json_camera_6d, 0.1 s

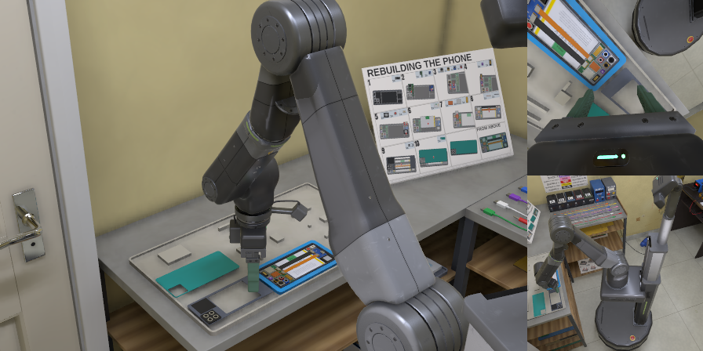R -20 189 1363, -1 87 49, 1 49 -87, 80. Base. Camera 866, 1 -88 -48
{"arm": {"position": [-0.020, 0.189, 1.363], "rotation": [1.000, 0.002, 0.013, 0.010, 0.487, -0.873], "gripper": 0.080}, "base": [0.000, 0.000, 0.000]}

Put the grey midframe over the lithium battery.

{"arm": {"position": [-0.040, 0.200, 1.344], "rotation": [0.942, -0.156, 0.297, 0.335, 0.461, -0.822], "gripper": 0.080}, "base": [0.000, 0.000, 0.000]}
